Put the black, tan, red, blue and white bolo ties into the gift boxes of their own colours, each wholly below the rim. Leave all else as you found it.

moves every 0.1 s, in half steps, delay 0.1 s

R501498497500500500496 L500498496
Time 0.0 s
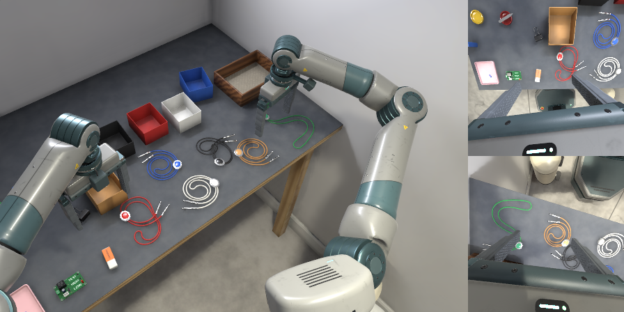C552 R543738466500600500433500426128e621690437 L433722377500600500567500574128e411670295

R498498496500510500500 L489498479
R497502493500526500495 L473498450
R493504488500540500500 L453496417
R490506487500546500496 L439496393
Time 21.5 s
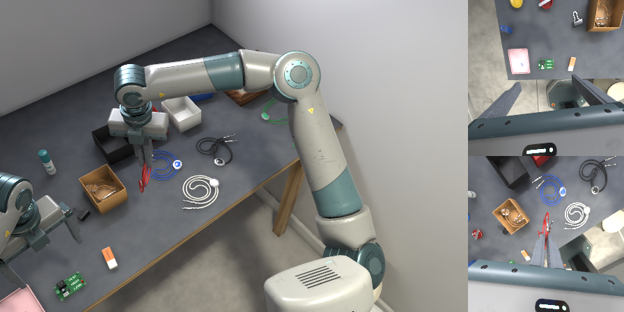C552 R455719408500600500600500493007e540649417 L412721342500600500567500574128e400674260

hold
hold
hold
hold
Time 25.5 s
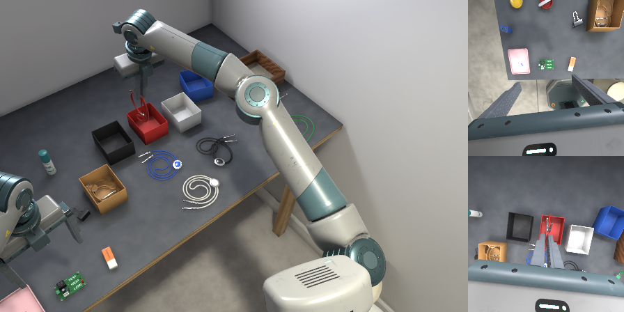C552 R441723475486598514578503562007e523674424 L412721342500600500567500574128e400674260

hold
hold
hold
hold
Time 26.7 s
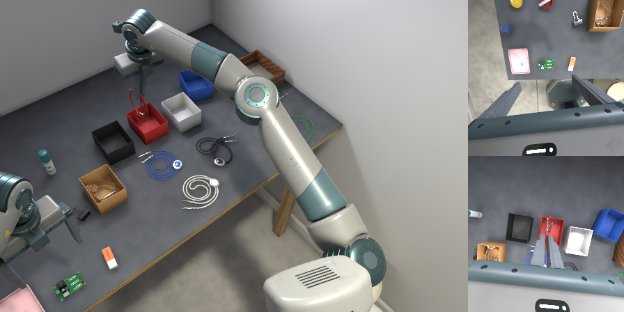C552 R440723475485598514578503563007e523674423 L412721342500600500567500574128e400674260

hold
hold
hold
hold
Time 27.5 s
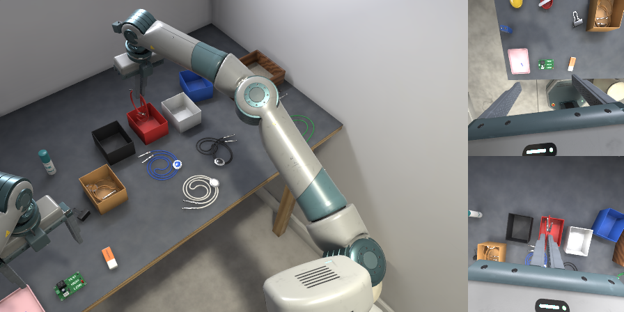C552 R440723475485598514578503563007e523674423 L412721342500600500567500574128e400674260

R503528497497500497500
R502560495496500495500
R500588494493500492500
R500600496493498492500
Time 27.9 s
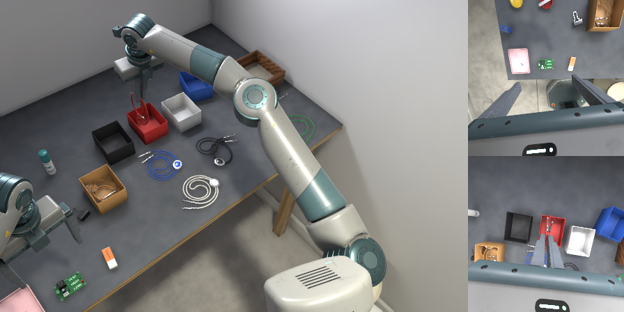C552 R440729475487598513578502563007e522676424 L412721342500600500567500574128e400674260

R506600500493498492500
R515594505493498492500
R530580516493500492500
R542568524494500491500
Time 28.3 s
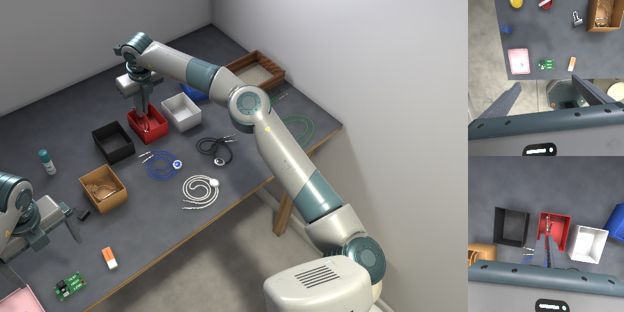C552 R441745475492599508577501563007e520684426 L412721342500600500567500574128e400674260

R542566524495500493500
R533568517496500495500
R517572506496500495500
R508568499497500497519
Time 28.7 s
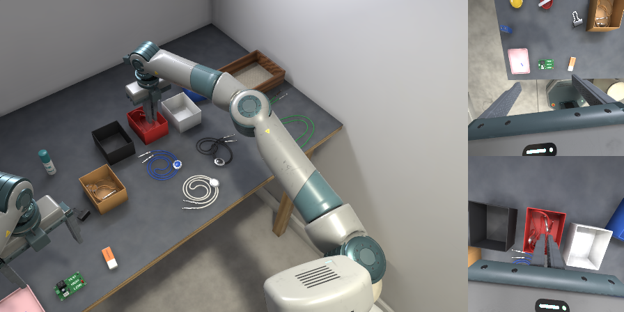C552 R446757479495600505578501563007e522691429 L412721342500600500567500574128e400674260

R502548495
hold
hold
hold
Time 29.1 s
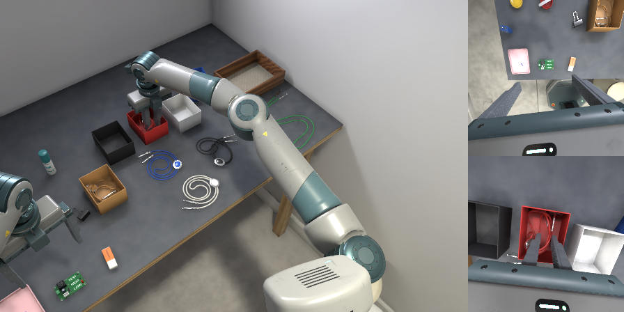C552 R447764479496600504578500563026e522696430 L412721342500600500567500574128e400674260

hold
hold
hold
hold
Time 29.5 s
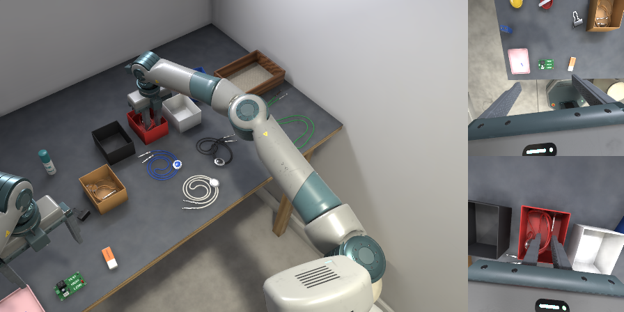C552 R447764479496600504578500563026e522696430 L412721342500600500567500574128e400674260

hold
hold
R504468498503500501500
R504434498503500503500e498466490
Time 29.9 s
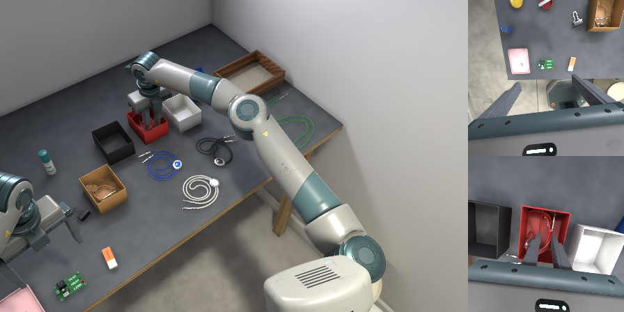C552 R447764479496600504578500563026e522696430 L412721342500600500567500574128e400674260

R512400497504500505500e517444493
R521386494507496506504e530432501
R537408489503484503500e545442510
R551438488502470499504
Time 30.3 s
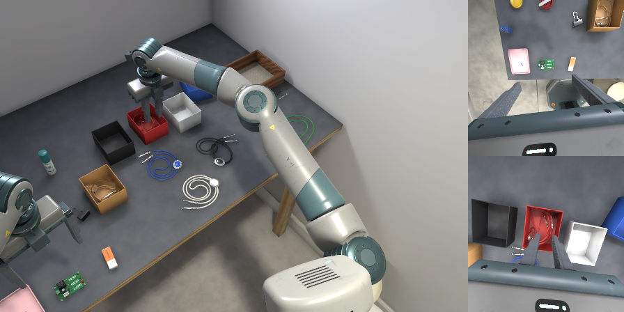C552 R448749479494600507577500564030e525687430 L412721342500600500567500574128e400674260

R566470488500460496500
R575488487500454494504
R580496485498452494500
R581498482498452494504
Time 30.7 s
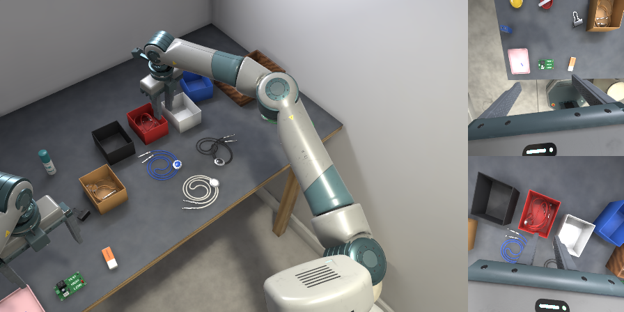C552 R458744477494600506561498579038e538680434 L412721342500600500567500574128e400674260

R584498483498454494500
R584498483497454493504
R584498483497452493500
R583500481498452494503
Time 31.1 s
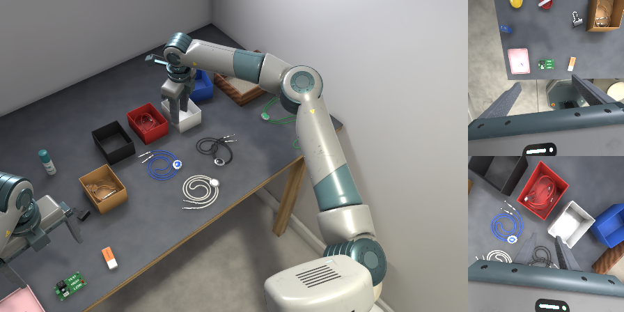C552 R472744474496600504538497593046e552679439 L412721342500600500567500574128e400674260

R584500483498452494500
R584500483496454495504
R581504482496454495500
R579508483496452495504
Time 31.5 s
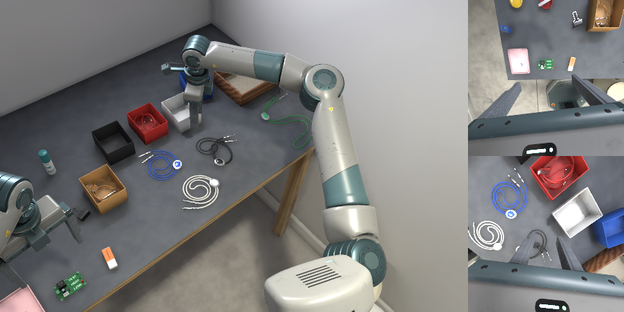C552 R485745471498600502511498599053e566679442 L412721342500600500567500574128e400674260

R576514484497452497500e564512509
R574520485497452497503
R568528485498456496500
R559532487499460498500
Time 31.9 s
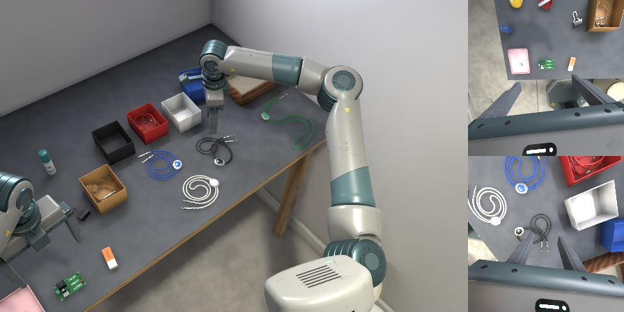C552 R497747469499600501484499599060e578681443 L412721342500600500567500574128e400674260

R539524490499474498500
hold
hold
R503500497500498500500
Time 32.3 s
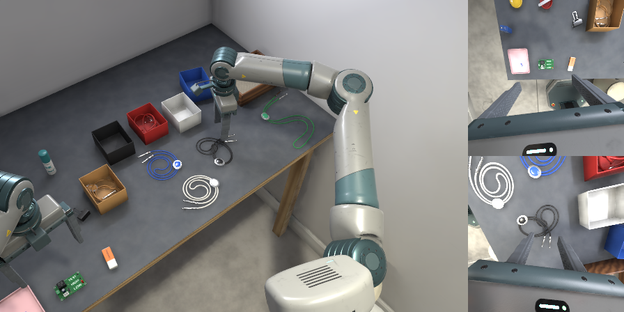C552 R503751468500600500470500595060e585684444 L412721342500600500567500574128e400674260

hold
hold
hold
hold
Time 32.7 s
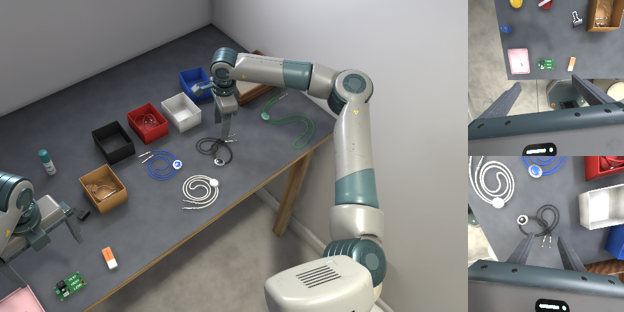C552 R504751468500600500469500595060e586684444 L412721342500600500567500574128e400674260

hold
R501520497
R500546496
R500568496
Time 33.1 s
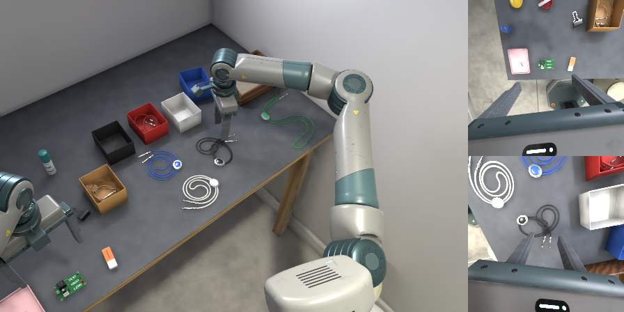C552 R503753468500600500469500595060e586684444 L412721342500600500567500574128e400674260

R501576497
R499568498
R501556497
R501534497
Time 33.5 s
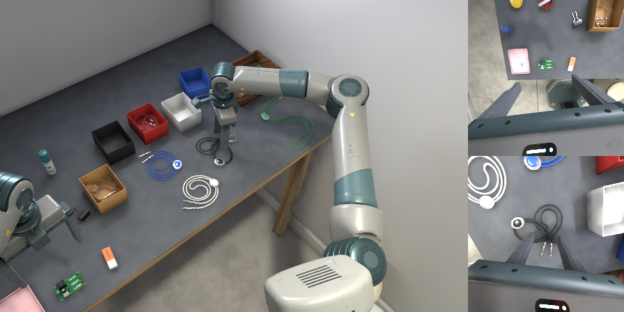C552 R503765468500600500469500595060e586690446 L412721342500600500567500574128e400674260

R501516497
hold
R501500497500500500460
R499498498500500500460
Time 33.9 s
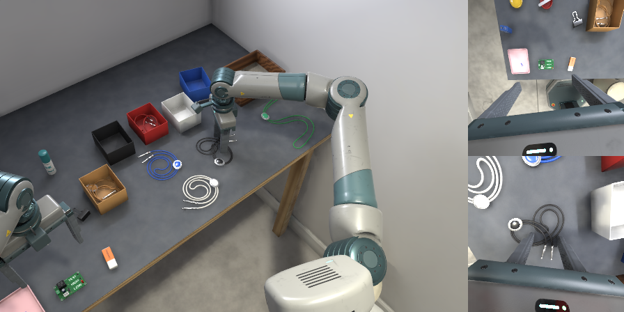C552 R503768468500600500469500595060e586692446 L412721342500600500567500574128e400674260

R499498498500500500460e491494499
R499498498500500500482
hold
hold
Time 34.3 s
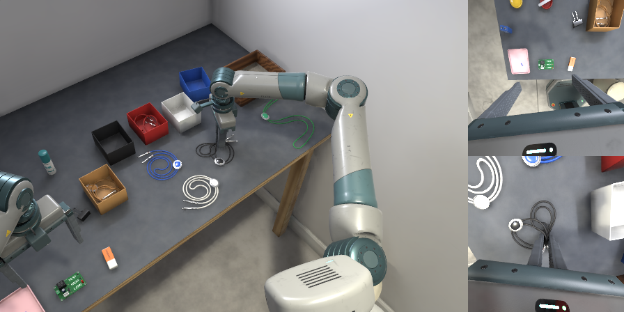C552 R503768467500600500469500595013e586691446 L412721342500600500567500574128e400674260

hold
hold
hold
hold
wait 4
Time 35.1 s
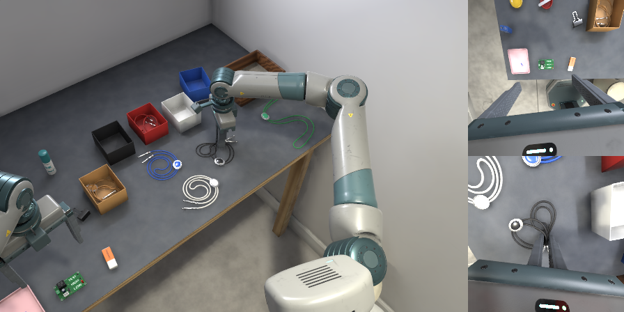C552 R503768467500600500469500595013e586691446 L412721342500600500567500574128e400674260

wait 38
R502498499500500500497
R502498499500500500506
hold
R501498497500500500506
hold
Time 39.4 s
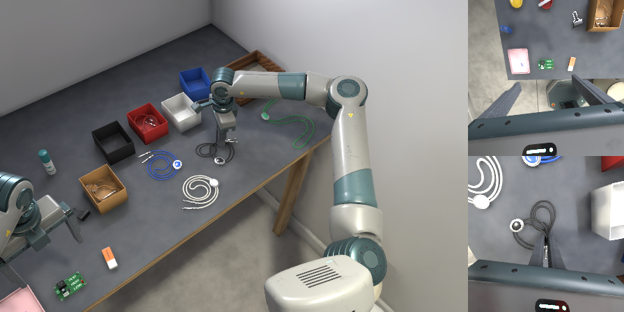C552 R503768468500600500469500595010e586691446 L412721342500600500567500574128e400674260

R501498497500500500506
hold
R501498497500500500506
R501484497
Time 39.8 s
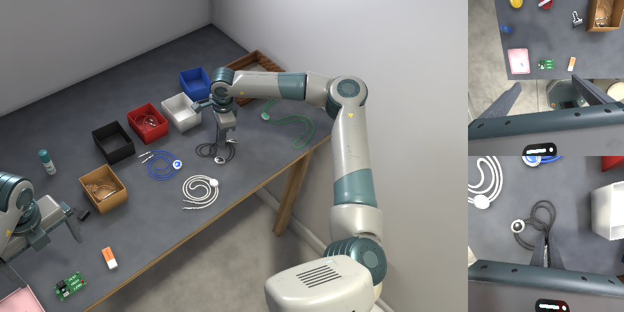C552 R503768468500600500469500595008e586691446 L412721342500600500567500574128e400674260

R501458497
R499428498
R499404498500500500506
R494392496500502500500
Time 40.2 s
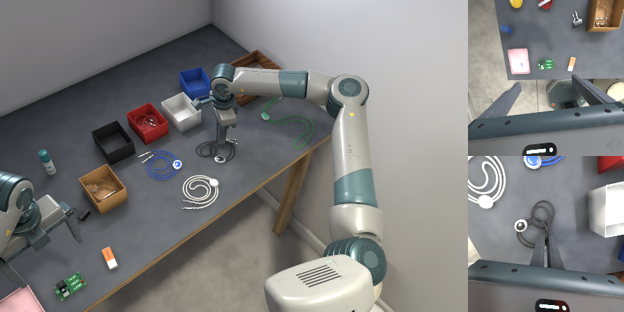C552 R504764468500600500469500595007e586689445 L412721342500600500567500574128e400674260

R490390496502504499500e477450486
R479394496502514499500
R469402493502526499500
R462410492500538500500
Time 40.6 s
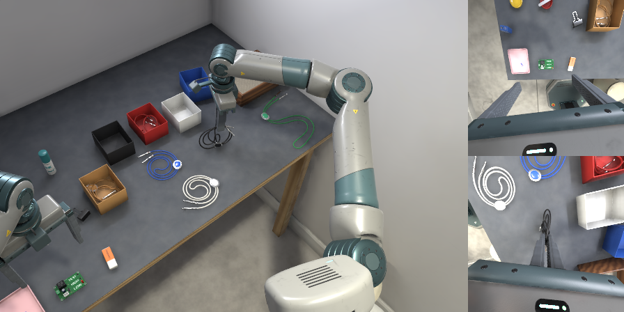C552 R502746467500600500472500596007e584682443 L412721342500600500567500574128e400674260

R455416490500544500500
R449418491500548500500
R447420491500548500500
R449426491500546500500
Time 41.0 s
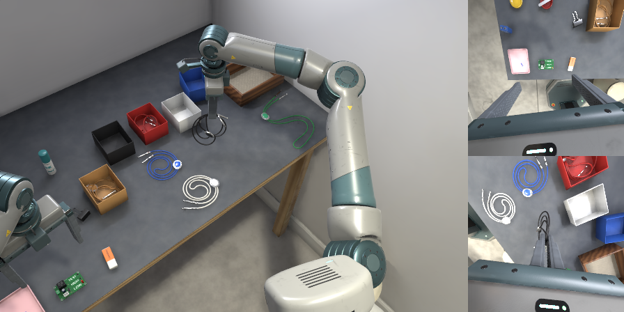C552 R495732467500600500494500600007e576674441 L412721342500600500567500574128e400674260

R456436492502540499500
R467452492502530499500
hold
R492486497
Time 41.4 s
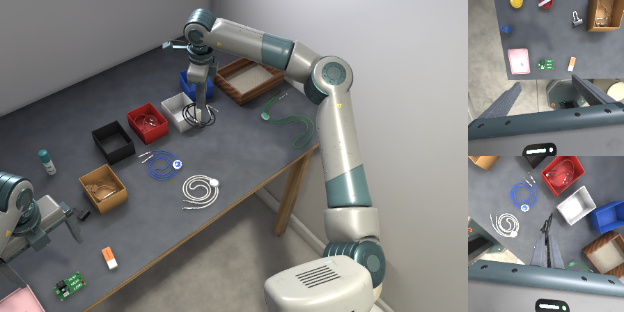C552 R487722466501600500518500598007e566669437 L412721342500600500567500574128e400674260

R499494498501502502500
hold
hold
hold
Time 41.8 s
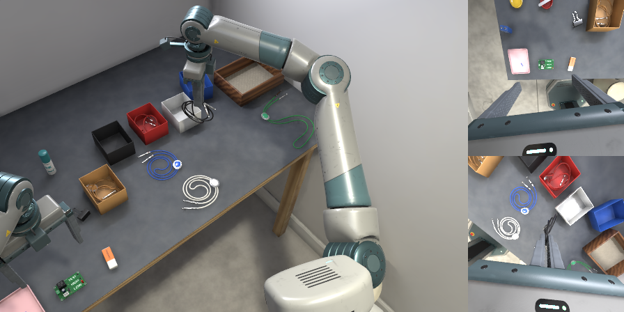C552 R486720466500600500521500598007e565668437 L412721342500600500567500574128e400674260

hold
hold
hold
hold
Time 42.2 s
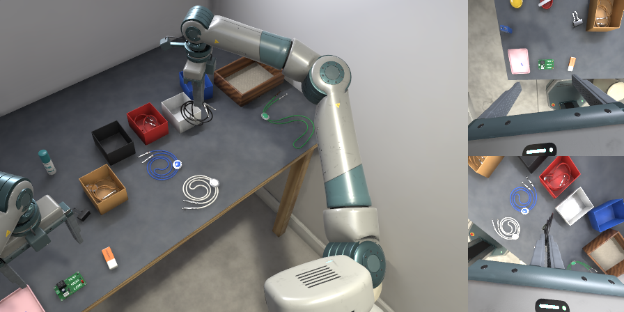C552 R486720466500600500521500598007e565668437 L412721342500600500567500574128e400674260

hold
hold
hold
hold
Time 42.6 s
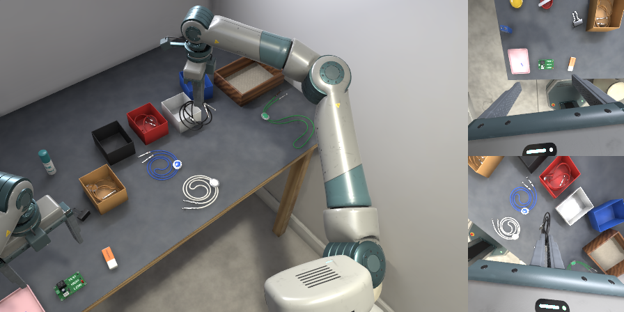C552 R486720466500600500521500598007e565668437 L412721342500600500567500574128e400674260

hold
hold
hold
hold
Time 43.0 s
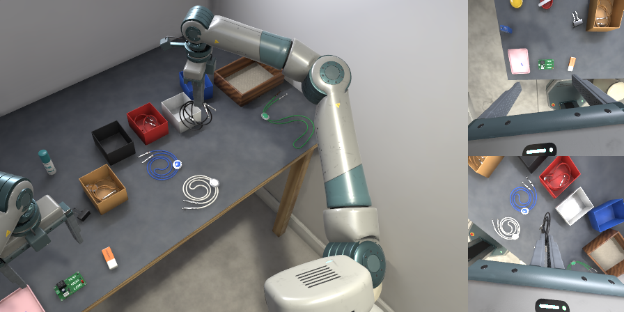C552 R486720466500600500521500598007e565668437 L412721342500600500567500574128e400674260

hold
hold
hold
hold
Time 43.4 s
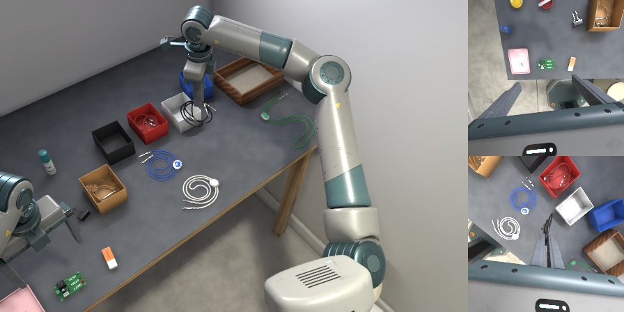C552 R486720466500600500521500598007e565668437 L412721342500600500567500574128e400674260

hold
hold
hold
hold
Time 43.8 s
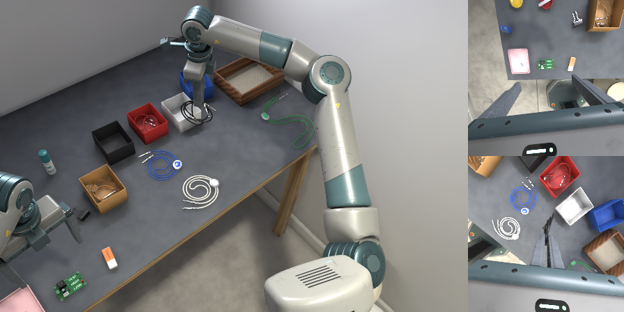C552 R486720466500600500521500598007e565668437 L412721342500600500567500574128e400674260

hold
hold
hold
hold
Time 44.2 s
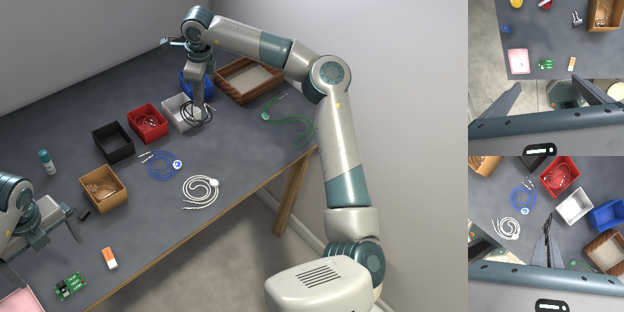C552 R486720466500600500521500598007e565668437 L412721342500600500567500574128e400674260

hold
hold
hold
hold
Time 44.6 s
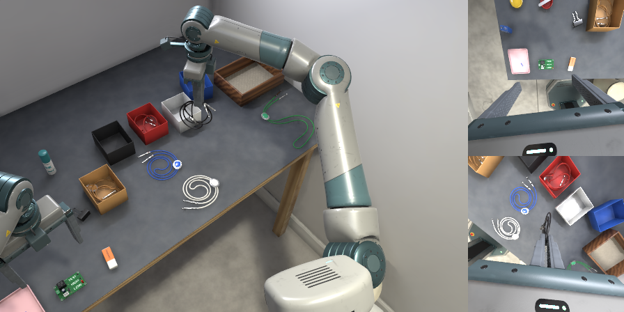C552 R486720466500600500521500598007e565668437 L412721342500600500567500574128e400674260

hold
hold
hold
hold
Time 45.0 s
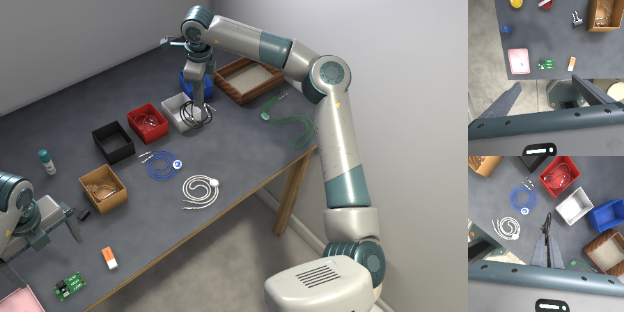C552 R486720466500600500521500598007e565668437 L412721342500600500567500574128e400674260

hold
R474498493502508504500e471492492
R443500488503518507500
R404500483506528510500
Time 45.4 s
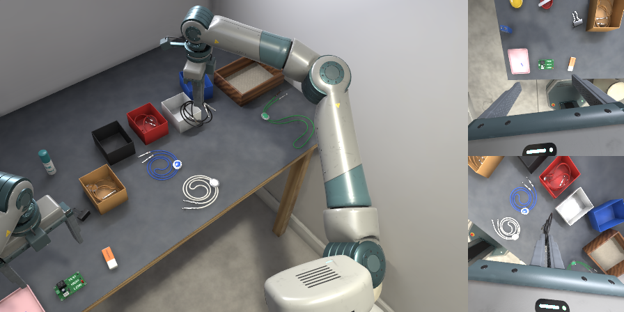C552 R485720466500600500522500598007e565668437 L412721342500600500567500574128e400674260

R379502478508534514500
R363502476509538516500
R358502474508540519500
R355500473508542519500
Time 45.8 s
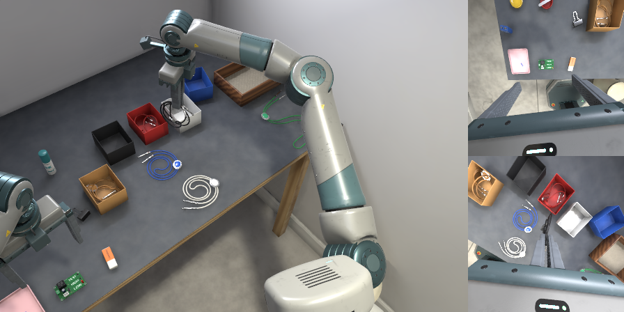C552 R467721463494600504539498592007e552666433 L412721342500600500567500574128e400674260

R355502473506542521500
R355502473506542521500
R356502474505540522500
R360502475505540522500
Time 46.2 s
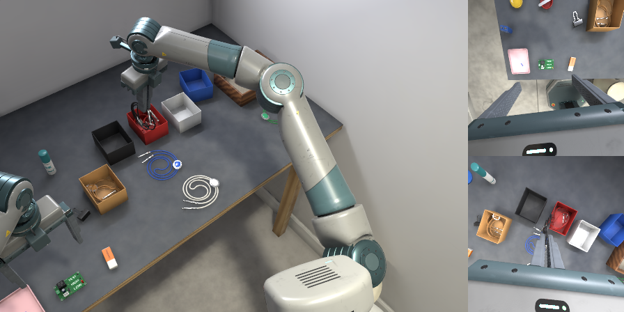C552 R444722459486598510559500581007e534668427 L412721342500600500567500574128e400674260

R368502478505538522500
R388500481503532518500
R416500485502524514500
R451498490502514510500
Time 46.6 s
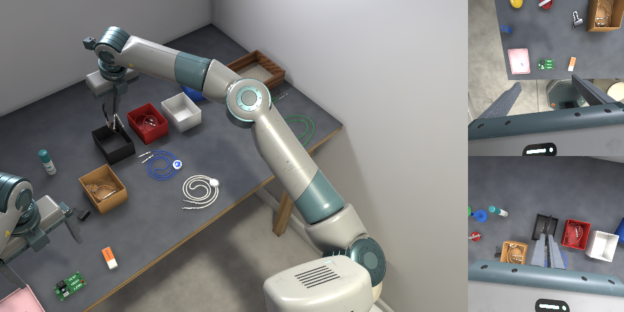C552 R421722456478596516575506566007e516672417 L411721342500600500567500574128e400674260

hold
hold
hold
hold
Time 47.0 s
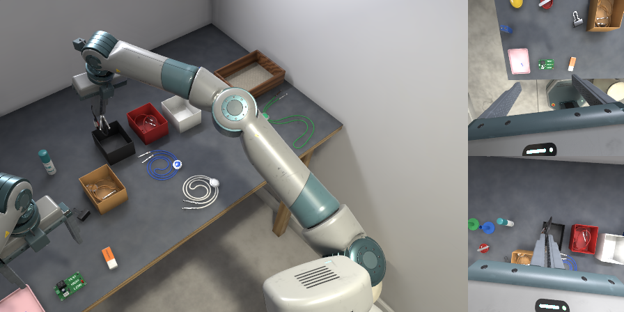C552 R415722455475595518578509562007e510674413 L411721342500600500567500574128e400674260

hold
hold
hold
hold
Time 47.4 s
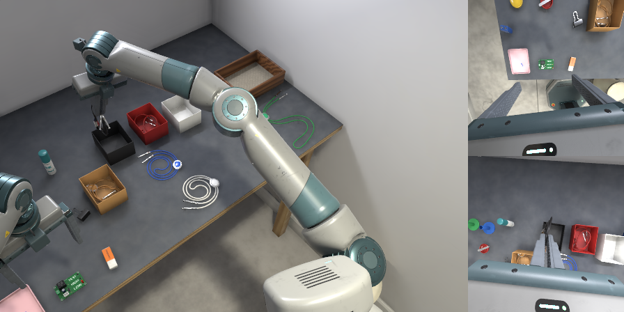C552 R415722455475595518578509562007e510674413 L411721342500600500567500574128e400674260

hold
hold
hold
hold
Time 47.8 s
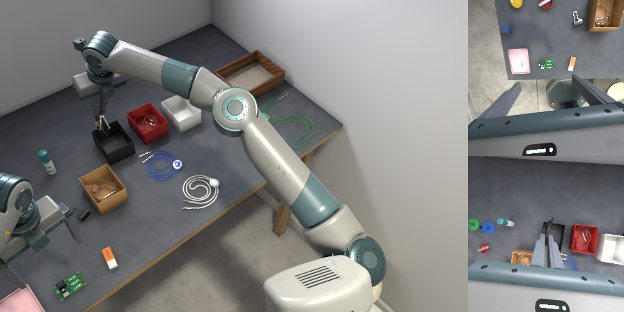C552 R415722455475595518578509562007e510674413 L411721342500600500567500574128e400674260

hold
hold
hold
hold
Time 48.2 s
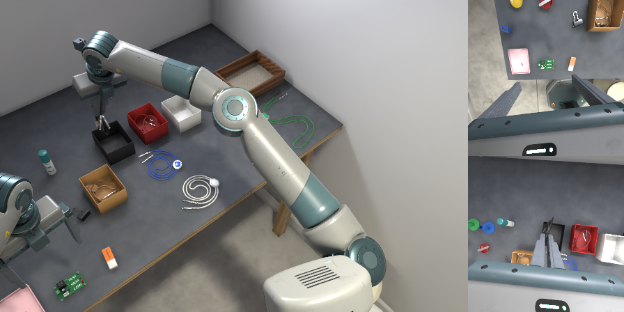C552 R415722455475595518578509562007e510674413 L411721342500600500567500574128e400674260

hold
hold
hold
hold
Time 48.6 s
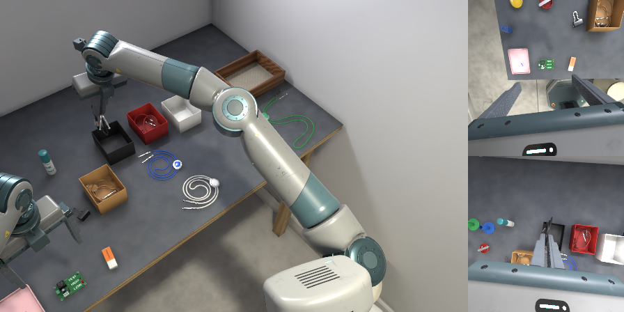C552 R415722455475595518578509562007e510674413 L411721342500600500567500574128e400674260

hold
hold
hold
R507522495497502497500
